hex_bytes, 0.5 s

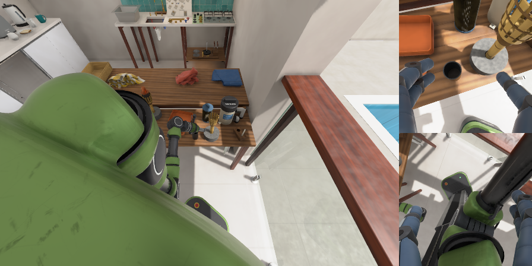R 312 129 -105, 6 100 4, 53 0 -85, 126, tips 0 -75 146, 12 74 147, -12 74 147. L -19 777 549, 24 79 57, 93 -1 -37, 91, tips 0 55 145, 12 -54 147, -12 -53 147. Base. Head 40 57. Camera 1722, 0 84 54, 100 0 0

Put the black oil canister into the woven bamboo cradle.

8047FE8018008008000008008008008008008008008008006B5720A518B377271D454800800800800800800800800800800800800800800
